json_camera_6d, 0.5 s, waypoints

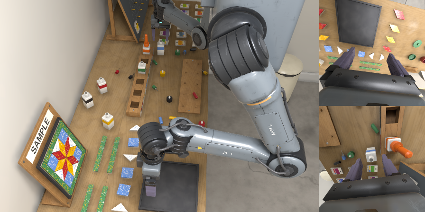R 5 -353 1684, -1 67 74, -100 -1 0, 58. L -19 226 1023, 0 67 74, -11 74 -67, 94. Base. Camera 1119, 0 -67 -74
{"right": {"position": [0.005, -0.353, 1.684], "rotation": [-0.012, 0.741, -0.672, -1.000, -0.013, 0.003], "gripper": 0.058}, "left": {"position": [-0.019, 0.226, 1.023], "rotation": [0.994, 0.087, -0.073, -0.113, 0.736, -0.667], "gripper": 0.094}, "base": [0.000, 0.000, 0.000]}

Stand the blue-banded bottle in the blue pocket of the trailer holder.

{"right": {"position": [0.009, -0.324, 1.723], "rotation": [-0.054, 0.738, -0.672, -0.999, -0.039, 0.038], "gripper": 0.058}, "left": {"position": [-0.019, 0.226, 1.023], "rotation": [0.994, 0.086, -0.073, -0.113, 0.737, -0.667], "gripper": 0.094}, "base": [0.000, 0.000, 0.000]}
